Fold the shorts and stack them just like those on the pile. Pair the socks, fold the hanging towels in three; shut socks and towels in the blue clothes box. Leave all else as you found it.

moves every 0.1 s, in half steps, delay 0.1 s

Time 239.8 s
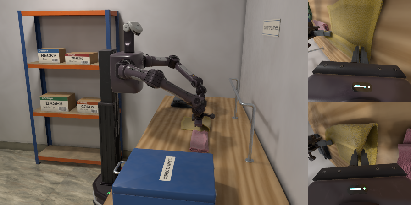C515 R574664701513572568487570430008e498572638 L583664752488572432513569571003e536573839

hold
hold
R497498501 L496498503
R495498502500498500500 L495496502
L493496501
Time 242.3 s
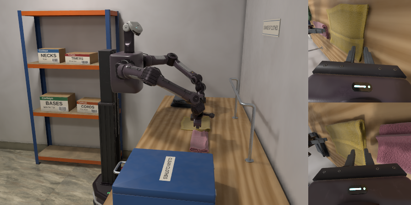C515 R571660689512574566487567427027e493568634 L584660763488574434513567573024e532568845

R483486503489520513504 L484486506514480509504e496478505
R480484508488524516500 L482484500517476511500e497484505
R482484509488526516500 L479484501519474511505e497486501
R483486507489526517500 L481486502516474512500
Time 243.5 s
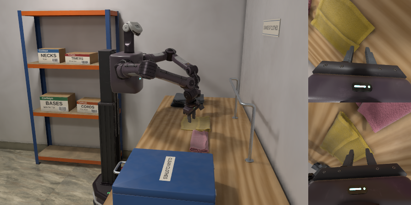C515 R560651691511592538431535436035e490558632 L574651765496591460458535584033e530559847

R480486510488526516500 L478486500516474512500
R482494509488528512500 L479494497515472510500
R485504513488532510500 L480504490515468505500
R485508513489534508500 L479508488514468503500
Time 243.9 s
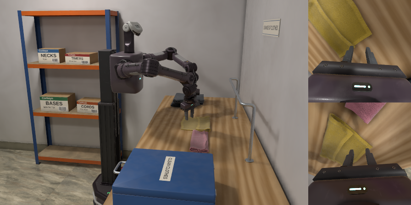C515 R557649694506596528416520450035e493556635 L570649765496595471439521576036e532557844

R485508513489534508500 L480508486514468503500
R484508514488532507500 L479508488513466504500e517494466
R484508514488532507500 L479508488514466503500e517496464
R484508514488534507500 L481506489513466502500e516502468
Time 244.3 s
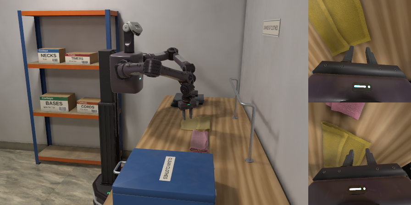C515 R554651696506598518405511472035e497557637 L565651762499598481421511560036e535556838

R483508512488534507500 L479508488512466503500
R483506512489534508500 L479508488514466503500
R484506514489534508500 L477508487514466503500
R482508514488534507500e529496532 L477506489514466503500
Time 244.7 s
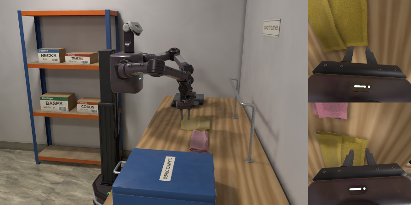C515 R550653699504600508400504496035e502557642 L561653759501600491408505539036e538557831

R483506512488532506500e528498534 L480506490512468503500
R489502508494520504500 L487504494508482502500
L494500499502494501500
hold
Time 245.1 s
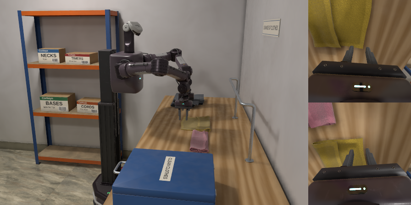C515 R548654702500600500402500518035e506557647 L558654757500600500402500519036e541558824

L497498501500500500500
hold
R497500501 L498502499
R500510500 L500510500
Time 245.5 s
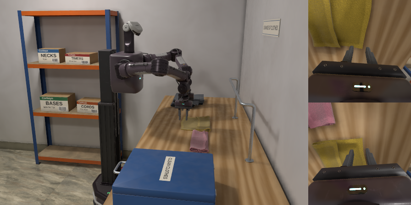C515 R548654702500600500402500518035e506557647 L558654757500600500402500518036e541558824

R500522500 L500522500
R499528502 L500526500
R499528502 L500526500
R500526500 L498526499
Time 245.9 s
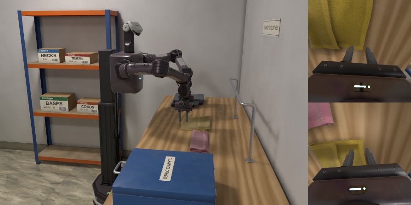C515 R548659702500600500402500518035e507560648 L558658757500600500402500518036e541560823

R500524500 L498526499
R502524501 L500526500
R500524500 L500524500
R497516501 L498514499
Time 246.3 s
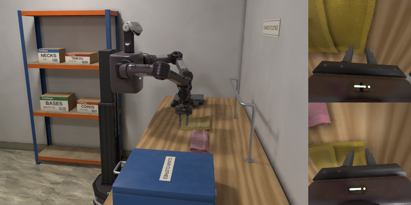C515 R549664702500600500402500518035e508563648 L558665757500600500402500518036e542564822

L497504501
hold
hold
hold
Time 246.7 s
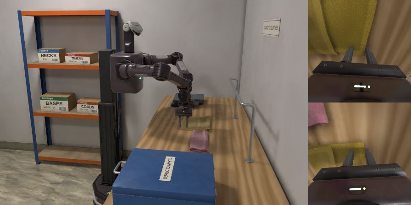C515 R548667702500600500402500518035e509564649 L558667757500600500402500518036e542565821

hold
L500500500
R499502502 L500502500
L497504501
R497504501 L497504501
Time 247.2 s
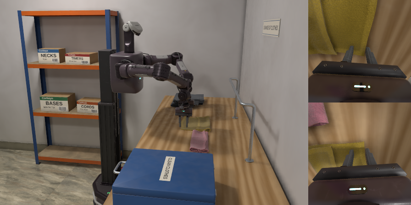C515 R549667702500600500402500518035e509564649 L558667757500600500402500518036e542565821

L497504501
R498502499 L497504501
R498502499 L497506501
R498504499 L498506499
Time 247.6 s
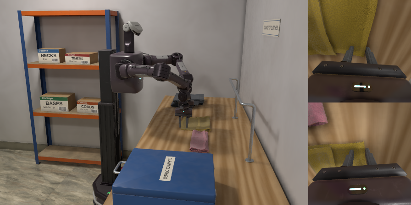C515 R549668702500600500402500518035e509565649 L558668757500600500402500518036e542566821

R497504501 L498504499
R497504501 L497504501
R497504501 L497504501
R500504500 L497504501
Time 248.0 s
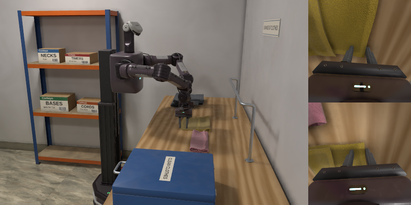C515 R548669702500600500402500518035e509565649 L558669757500600500402500518036e542566821

R500504500499500502497 L499504502502502501495
R502504501 L502504501
R504502500500500500492 L504504500500500500490
R505502498 L506504501
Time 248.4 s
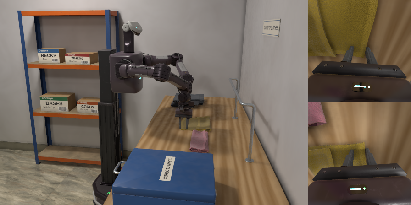C515 R549669702500600500402500518032e509566650 L558669757500600500402500519036e542566820

R505504498500500500495 L506504501500500500490
R505504498 L504504500502500501495
R505504498500500500495 L504504500500500500490
R505504498 L504504500500500500500
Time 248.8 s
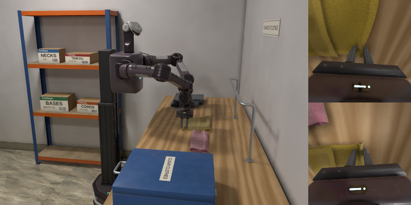C515 R550669702500600500402500518021e510566650 L560669756500600500402500519021e543567819

R504504500500500500492 L504504500500500500492
R507504499498500499492 L506504501500500500492
L504504502
R501506498
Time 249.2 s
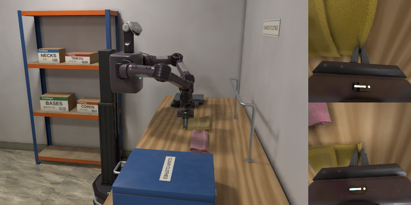C515 R552669701500600500402500518008e510566651 L561669756500600500402500519006e543567819

hold
hold
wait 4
R501498498 L502498501
R502492496 L504492502
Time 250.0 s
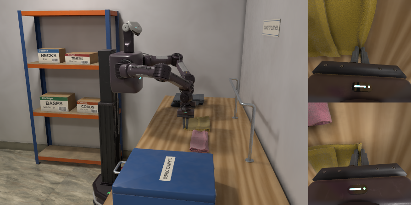C515 R552669701500600500402500518008e510566651 L561669756500600500402500519006e543567819

R503488499502500501500 L504488502501498498500
R502482501502500501495 L504484502
R504476497 L504478500501500503500
R508474497499500502500 L510472498
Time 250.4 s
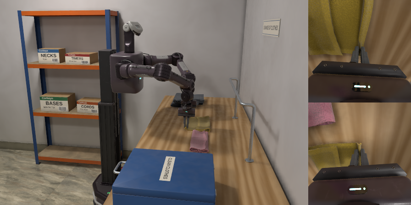C515 R553667701499600500402499518007e510565650 L563667756500600500402500518006e543566819

R512472499500500504500 L512470497501500503500
R512472497500500504500 L512472499501500503500
R514478498500500504500 L513478500501500503500
R514484498500500504500 L517482497501500503500
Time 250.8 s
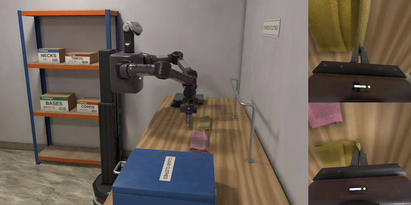C515 R556661700497600500402497518004e510562651 L566661755498600501402497518006e543563818

R517484497 L517486497500500504500
R518484495501500503500 L517486497500500504500
R517486497500500504500 L517486497501500503500
R517486497 L517486497501500503500
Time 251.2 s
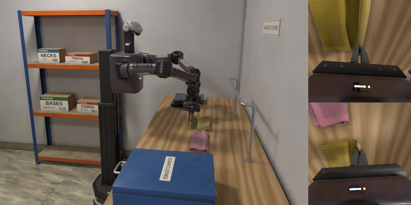C515 R560658699494600501402494518004e512561654 L570658755495600501402494518006e543562816

R520490496501500503500 L517490497501500503500e502494472
R521496494502500505500 L521496497501500503500e501488470
R521500494 L524498496501500503500e501490465
R521500497500500504500 L524498496503500504500e501496465
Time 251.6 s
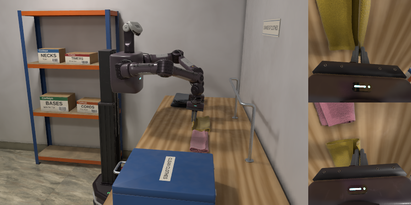C515 R565656699491600502402491517004e514560657 L575656754492600502402492518005e543559812

R521498497e517498535 L521498497502500505500e502502463
R521498497501500503500e517496535 L521500497
R520502496500500504500e516496536 L521504497501500503495
R518510495500500504500e517502542 L519508498500500504500
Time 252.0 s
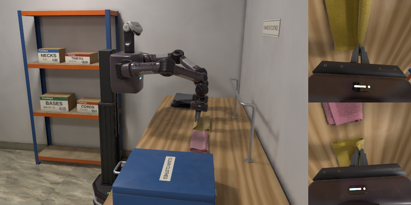C515 R570656698488599502402488518004e517560663 L580656753489599503402489518005e543559805

R520510496500500504500e517512542 L517510497500500504500
R520508496500500504500 L519510498501500503500
R518510495500500504500 L519510498503500504500
R518510495500500504500 L517510497
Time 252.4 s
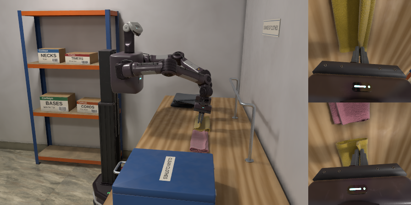C515 R575659697485599502403484517004e520561670 L585659752485599503403485518004e543562798

R514512498501500503500 L514512498501500503500
R507514499501500503500 L509514500
R505514498 L506514501501500503500
R506514496 L506514501
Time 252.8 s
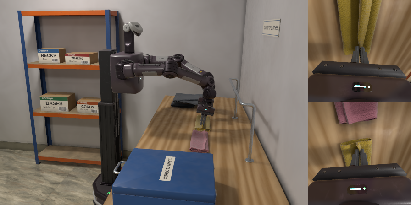C515 R579662696482598503403482517004e522565677 L589662751483599504403483518004e543566791

R506516496501500503500 L507514499501500503500
R505514498 L506514501
R502508501 L502506501
hold
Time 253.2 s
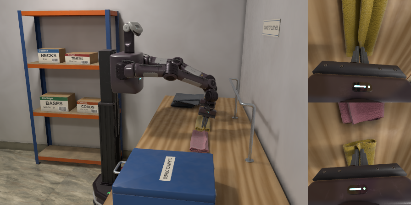C515 R581665696481598504403481517004e523569684 L591665751481598504403481518004e541571783

R493498501
hold
hold
hold
R491500500 L492500503
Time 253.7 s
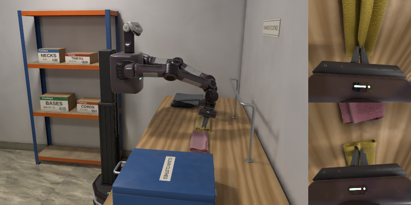C515 R582665696481598504403481517004e523570684 L592665751482598504403481517004e540571782

R488500501 L488500506
hold
hold
hold
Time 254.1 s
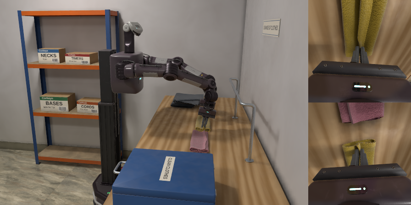C515 R581665696481598504403481517004e523569683 L591665751482598504403481517004e541571784

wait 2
R496498500498502499510 L495496502498500499510
R496496498498502499512 L495496502498500499513
R496494498 L496494503498500499500
R498494499499500497519 L499496502498500499519
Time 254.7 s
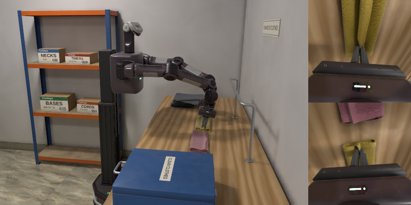C515 R581665696482598503403481518004e523569683 L591665751482598503403482518004e541570784

R500496500500500496500 L501496503499500497500
R501496498500500496509 L499496502500500496517
R503496499498500495500 L502496501500500496500
R503496499498500495500 L504498500498500495500
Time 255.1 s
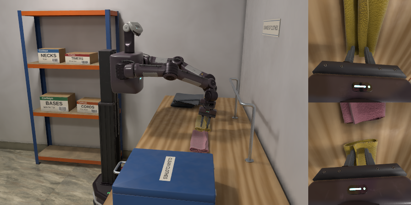C515 R582665695484599503403484518029e523568682 L592664751484599503403484518028e542570786

R508498497499500493500 L509500500498500490500
R515498496499500488500 L513498500497500488500
R518498495498500486500 L516498499497500488500
R518498495497500488500 L519498498498498486500
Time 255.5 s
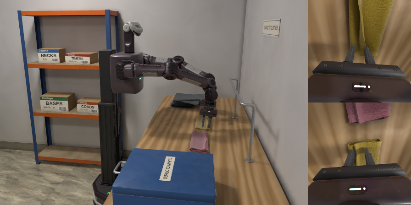C515 R585664695490599502402490518029e522568679 L595665750490600501402490518028e542569789

R518500495497500488500 L519498498498500486500
R519500498498500486500 L520498496497500488500
R520498496496500485500 L519498498497500488500
R515494496497500488503 L517496497498500486504
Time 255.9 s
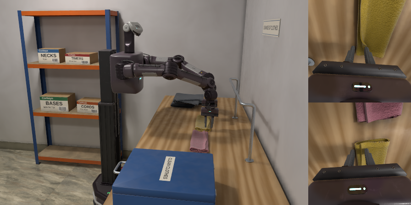C515 R590665694500600500402500518029e522567676 L600664749500600500402500518028e543568792

R502480501499500488500 L502480501497500488500
R488464503498500490507 L487464505497500492508
R480454504499500493500 L479456506499500493500
R478456505499500493504 L478456505499500493512
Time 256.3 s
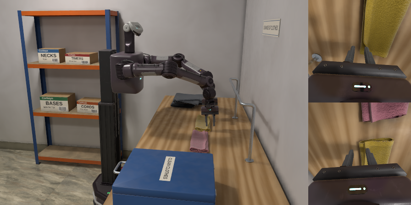C515 R592661694509600498402509518036e520563670 L602661749509600498402509518028e544564798

R479458503498500495500 L480456504498500495500
R480458504498500495504 L480458504498500495516
R483458503499500493500 L480458504499500493500
R480456504499500493503 L480456504499500493503e496474518
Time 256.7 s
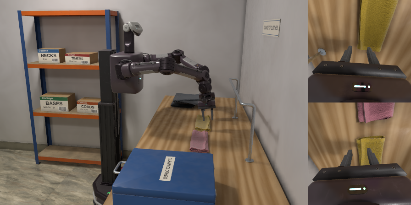C515 R588651694514599497403514518044e516557663 L598651750514599497403514518044e543558807

R475450506 L476450504e493466514
R471444506 L471444506e492468516
R468440507 L467440508
R466440506500500500505e483468489 L467440508500500500505
